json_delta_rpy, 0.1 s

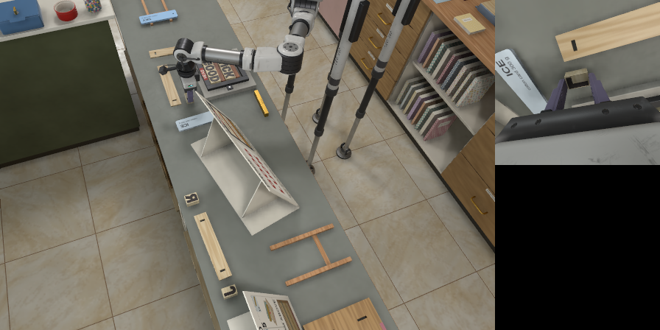R 783 97 30, 1 -1 -100, -12 -99 1, 41. Base. Camera 1071 1142 1212, -26 -47 -84, -91 42 4

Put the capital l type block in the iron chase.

{"arm": {"position": {"x": -0.3, "y": -0.3, "z": 5.0}, "rotation": {"roll": 0.0, "pitch": 0.0, "yaw": 0.3}, "grip": 0.32}}
